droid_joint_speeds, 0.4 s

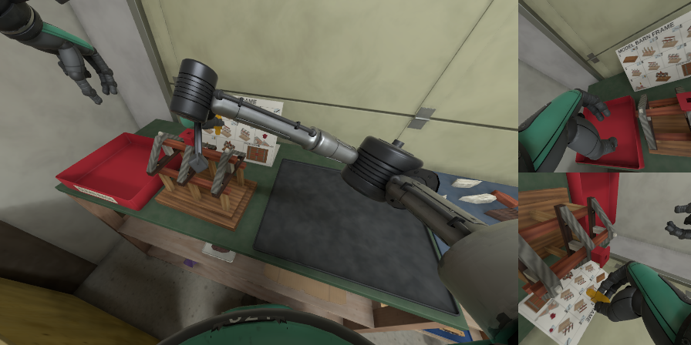R joints 73 9 -66 103 23 -90 -16, 516 71 338, 70 -44 -56, 39 90 -20, 11, tips 15 35 126, 22 62 127, 4 60 126, -10 40 66, -22 39 60. L joints 82 60 -49 96 68 -91 28, 538 320 416, 0 0 -100, -100 0 0, 37, tips 15 -21 125, 23 -73 126, 6 -72 125, -10 -40 67, -22 -39 59. Torso joints 356. Base. Camera 95 -7 576, 69 -6 -72, -9 -100 0

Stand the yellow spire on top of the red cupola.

[0.11, -0.37, -0.66, -0.36, -0.99, 0.26, 0.18, 1.00, 0.000, 0.000, 0.000, 0.000, 0.000, 0.000, 0.000, 0.000, 0.000, 0.000, 0.000, 0.000, 0.000, 0.000, 0.000, 0.00, 0.00, 0.00, 0.00, 0.00, 0.00, 0.00, 0.62, 0.000, 0.000, 0.000, 0.000, 0.000, 0.000, 0.000, 0.000, 0.000, 0.000, 0.000, 0.000, 0.000, 0.000, 0.000, 0.000, 0.000, 0.000, 0.000]
